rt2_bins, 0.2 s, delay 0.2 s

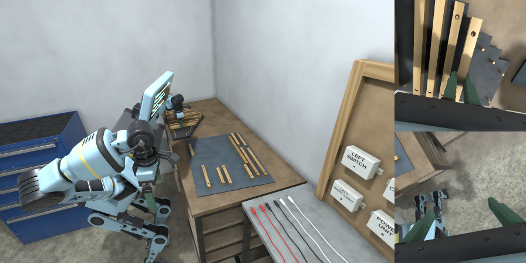R 272 -418 284, 0 0 -100, 0 -100 0, 110. L 301 441 55, 0 0 -100, 22 -97 0, 14. Base. Camera 429 -890 759, -1 87 -50, 100 -4 -8

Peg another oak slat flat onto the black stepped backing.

0 128 128 128 128 128 128 0 128 128 120 128 128 128 255 128 128 128
